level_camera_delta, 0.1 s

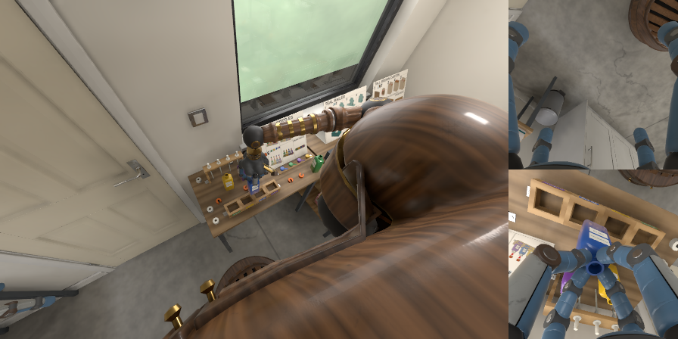R -1 721 449, 0 100 0, -99 0 -11, 18, tips 0 -16 178, 19 0 179, 0 22 179, -18 0 178. L -612 539 -93, 0 100 0, 82 0 57, 195, tips 0 110 179, 110 0 179, 0 -110 179, -110 0 179. Base. Head -35 55. Camera 1734, 0 82 57, 100 0 0

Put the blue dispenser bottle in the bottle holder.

R529514503499496499485t500508496i489500494m500489495r511500494 L500500500500500500500 B500500500
